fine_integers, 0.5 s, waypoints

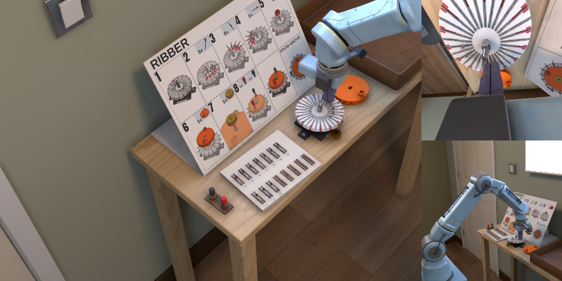R 599 -42 820, 0 0 -100, 99 13 0, 0. Camera 4 796 1887, 51 -40 -77, -69 -72 -8
59873,-4240,82004,20748,23556,16,25

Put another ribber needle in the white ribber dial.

59860,-4261,81987,20749,23555,16,1200
